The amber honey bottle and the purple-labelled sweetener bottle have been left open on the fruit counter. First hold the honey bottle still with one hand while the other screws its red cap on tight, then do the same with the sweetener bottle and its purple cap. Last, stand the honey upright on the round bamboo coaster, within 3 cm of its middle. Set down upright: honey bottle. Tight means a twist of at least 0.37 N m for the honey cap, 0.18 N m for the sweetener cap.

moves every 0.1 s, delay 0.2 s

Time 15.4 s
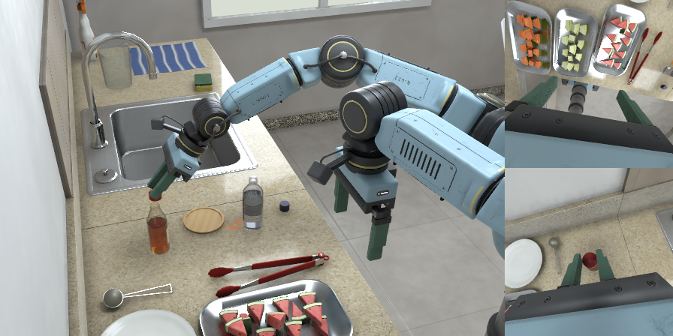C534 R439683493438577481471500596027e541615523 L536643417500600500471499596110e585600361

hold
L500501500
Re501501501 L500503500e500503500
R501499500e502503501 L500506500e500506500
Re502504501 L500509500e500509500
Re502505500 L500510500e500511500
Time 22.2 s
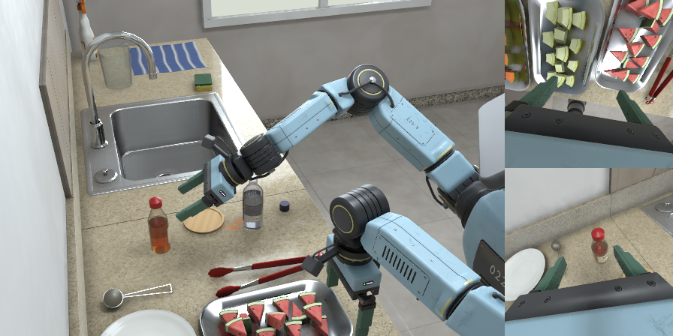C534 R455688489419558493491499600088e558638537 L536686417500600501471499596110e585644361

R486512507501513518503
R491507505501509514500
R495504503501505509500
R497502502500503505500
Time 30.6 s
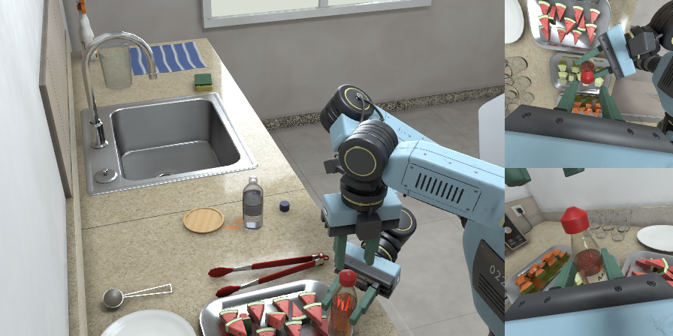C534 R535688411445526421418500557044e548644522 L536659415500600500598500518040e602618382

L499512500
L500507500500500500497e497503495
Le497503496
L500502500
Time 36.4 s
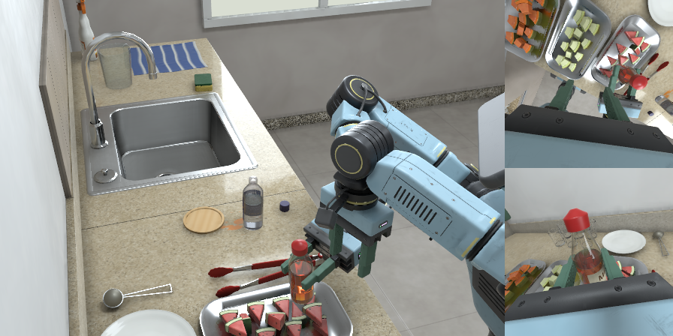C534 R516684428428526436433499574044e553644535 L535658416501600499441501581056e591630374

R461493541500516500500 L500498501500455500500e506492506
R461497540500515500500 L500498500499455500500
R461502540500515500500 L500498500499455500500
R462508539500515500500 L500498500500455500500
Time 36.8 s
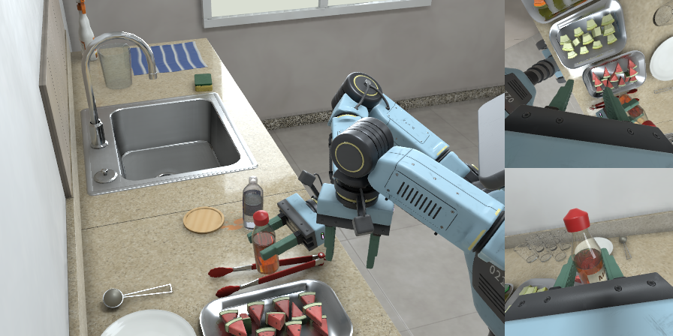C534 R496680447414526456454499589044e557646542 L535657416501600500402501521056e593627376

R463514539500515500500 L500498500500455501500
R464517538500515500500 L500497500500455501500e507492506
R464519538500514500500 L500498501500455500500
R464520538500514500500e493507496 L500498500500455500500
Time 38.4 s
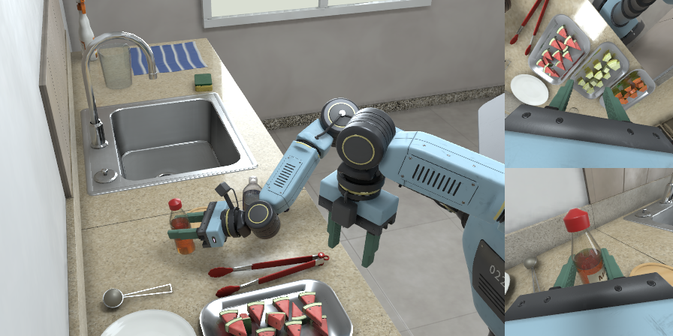C534 R449709493405526515515499599044e546658534 L535653416499600501573501432056e601619385

L499499499500463500500e499501499
L499499500500470500500
L499499501500480500500
L500499501500488500500
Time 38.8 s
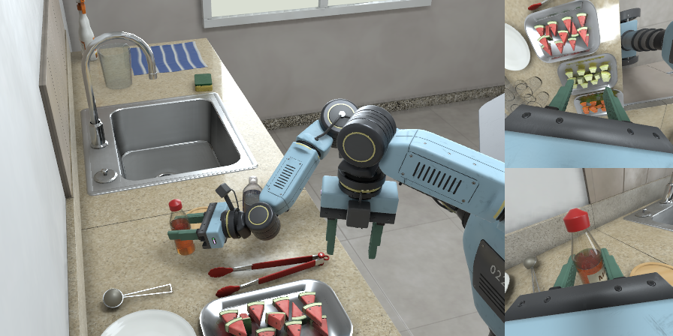C534 R449710493404525515515499599044e546658534 L535652416499600500600501490056e600619386

L500500500500495500500
R500504500
hold
hold
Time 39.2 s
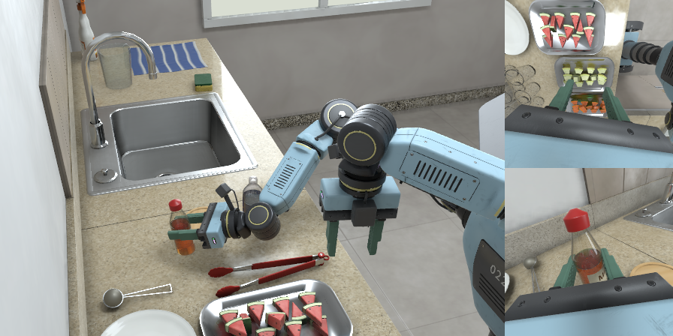C534 R449710493404525515515499599044e546658534 L535652416499600500600501506056e601619386

hold
R500500500500500500500
hold
hold
hold
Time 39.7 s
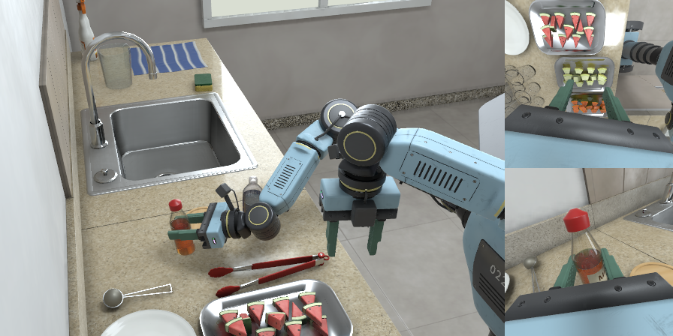C534 R449710493404525515515499599044e546658534 L535652416499600500600501506056e601619386

R500500500500500500526
hold
hold
hold
R500500500500500500507
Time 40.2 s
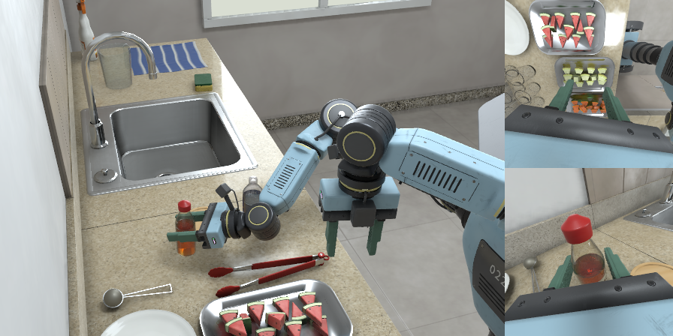C534 R449710493404525515515499599064e546658534 L535652416499600500600501506056e601619386

R502500499
R506498499499499499500
R514492498
R521485496499500499500
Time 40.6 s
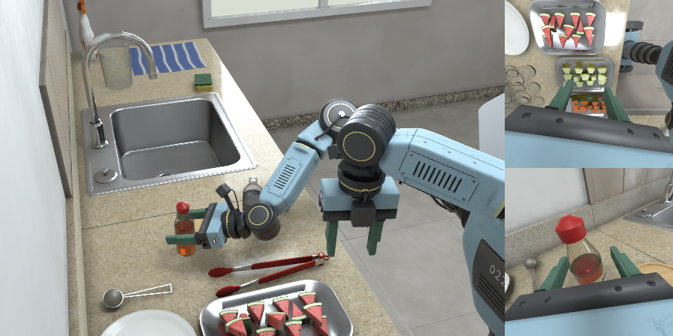C534 R449710493404525515515499599077e546658534 L535652416499600500600501506056e601619386

R529482493499501499500 L500500500
R537482490499502498497
R543487489499503496500
R545492491499504494494
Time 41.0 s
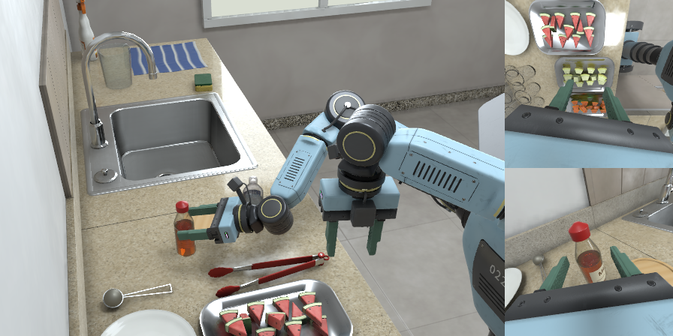C534 R458704491405527514515500599077e550654538 L535652416499600500600501506056e601619386

R546498497498506492500
R547502505497507489496
R547505516496509486500
R545505526495511484495
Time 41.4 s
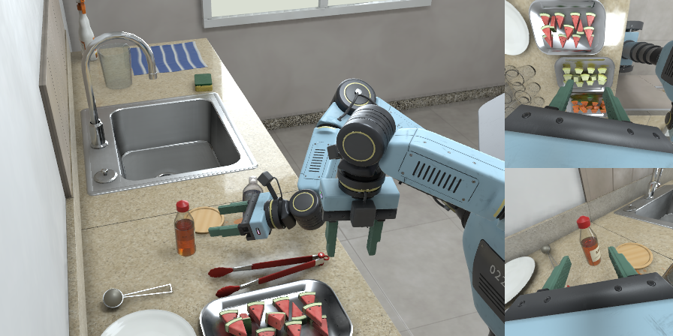C534 R477700489408534519520500598070e554649541 L535652416499600500600501506056e601619386

R544506532493512483500
R545506534492512483496
R545506535492513482500
R544506535491513482500
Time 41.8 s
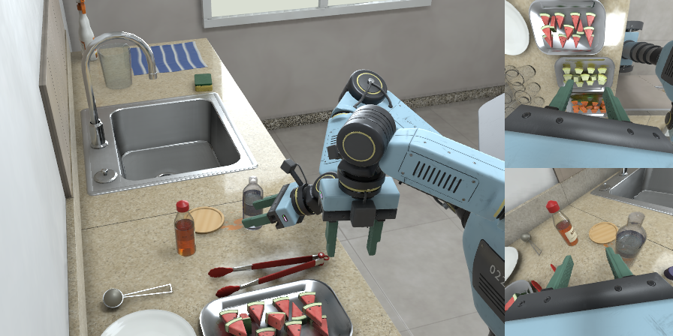C534 R496701499421554529534501594061e563647551 L535652416499600500600501506056e601619386

R539508535491512484500
R532510537491511485500
R520513538492510487500
R508515537494508490497
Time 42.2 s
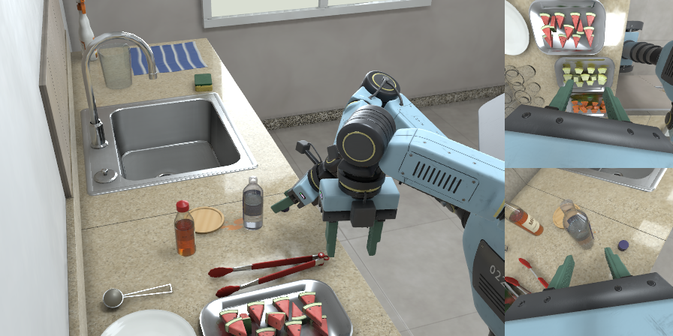C534 R512703512440573533549501587057e575656565 L535652416499600500600501506056e601619386

R498516534495506492497
R492514529497504495500
R492511520498503497500
R494507512
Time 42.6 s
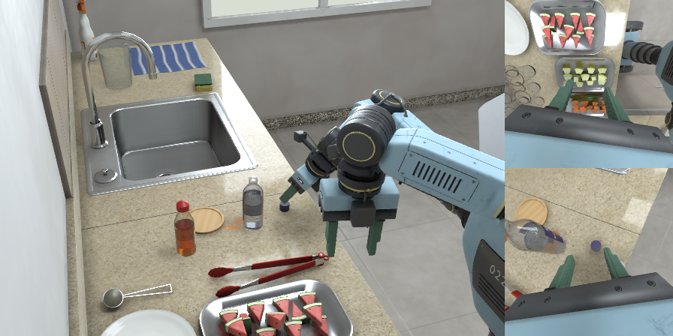C534 R518708530458585531560501580054e583673574 L535652416499600500600501506056e601619386

R497503506
hold
hold
hold
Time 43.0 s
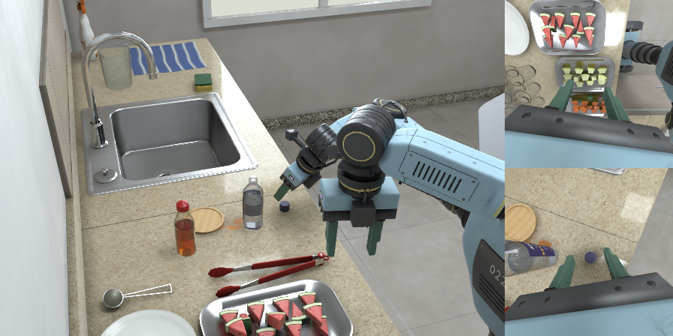C534 R516711536461587530562501578054e584678576 L535652416499600500600501506056e601619386

hold
hold
R499499499
hold
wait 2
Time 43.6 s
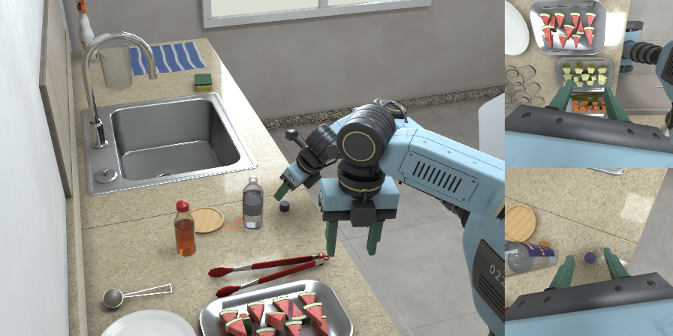C534 R516711536461587531562501578054e584678576 L535652416499600500600501506056e601619386

R500504500500500499492
R500509500500500499489
R499515500501500500500
R499519500
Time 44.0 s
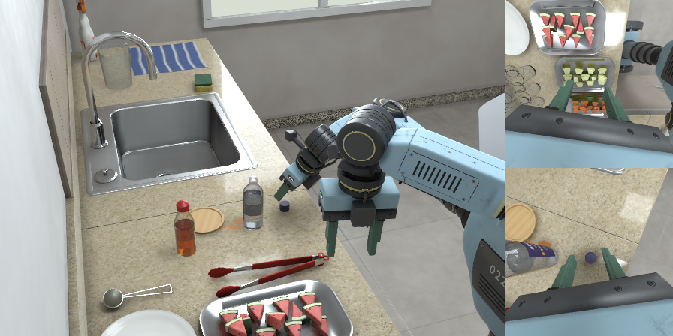C534 R515712535461587531562500578049e584678575 L535652416499600500600501506056e601619386

R499519500
R500515500
R500510500
R500506500
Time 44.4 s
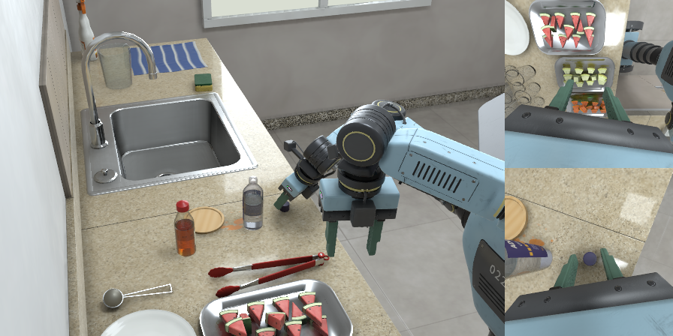C534 R515720535462587531562499578043e584679576 L535652416499600500600501506056e601619386

R500504500
hold
hold
R500499500500500500460
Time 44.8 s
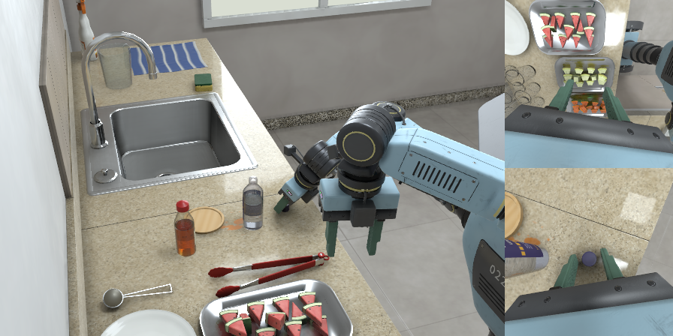C534 R515722535462587531562500578043e585680576 L535652416499600500600501506056e601619386

R500499500500500500460
R500500500500500500465
R500500500
R500499500
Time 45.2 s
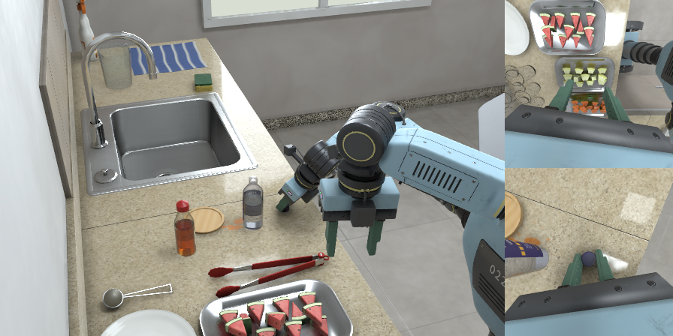C534 R515722535462587531562500578025e585680576 L535652416499600500600501506056e601619386

R500496500
R500491500
R500485500
R500480500
R500481500
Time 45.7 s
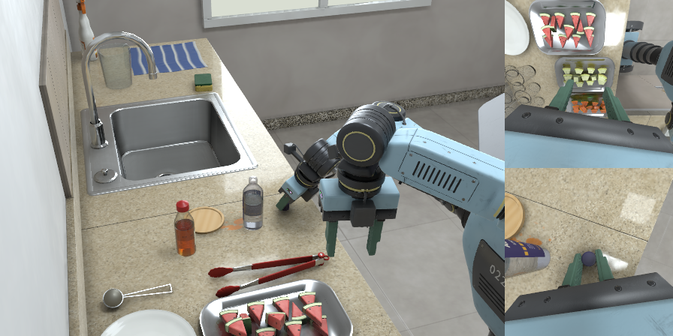C534 R515720535461587531562500578025e584680576 L535652416499600500600501506056e601619386

R500485500
R500492500
hold
hold
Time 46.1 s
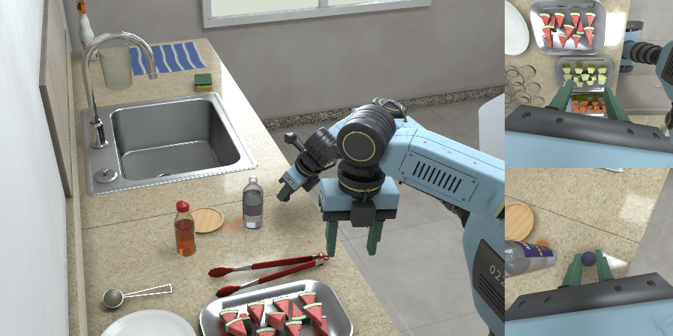C534 R515714535462587531562500578025e584677575 L535652416499600500600501506056e601619386

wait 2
R499497499
R498492497499499501500
R497483495499498501500
R496476493500498500500
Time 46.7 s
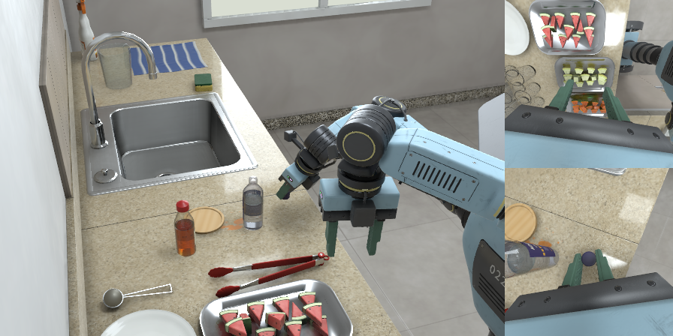C534 R515712535462587531562499578025e584676575 L535652416499600500600501506056e601619386

R494467491500497500500e493475493
R492460488500495500500e492473491
R490457484500493500500
R488457481500492500500
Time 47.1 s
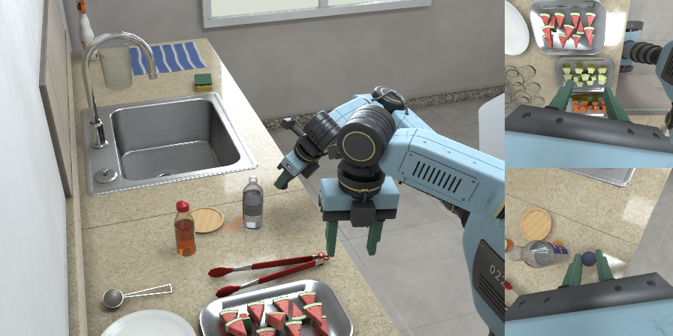C534 R513700532460587529559500581025e582669573 L535652416499600500600501506056e601619386

R487463479500492500500
R486471478500491500500
R486481479500492501500
R488488482499493501500
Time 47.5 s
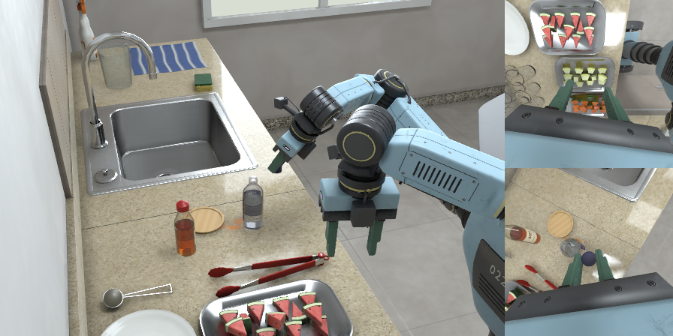C534 R508683523457587525549500587025e579654567 L535652416499600500600501506056e601619386

R491495487499494500500
R494499491500496500500
R497500496
hold
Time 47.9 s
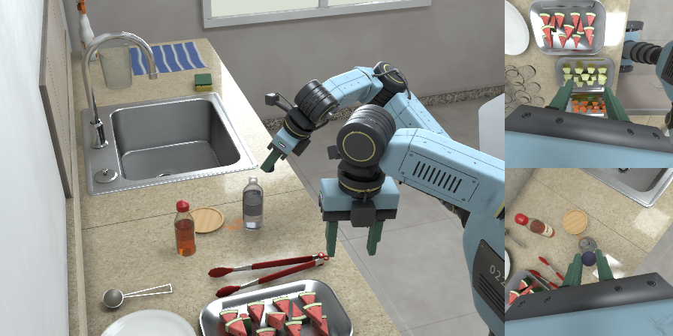C534 R503679516455587520540500591025e576647562 L535652416499600500600501506056e601619386

R500500500
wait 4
R501500501
hold
hold
hold
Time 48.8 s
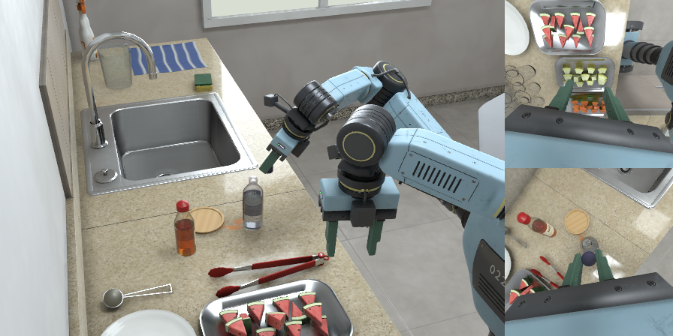C534 R503679515454587520540500592025e575646561 L535652416499600500600501506056e601619386

R496501501
R492502503
R486503505500499500500
R482505507
R484507506e493504498
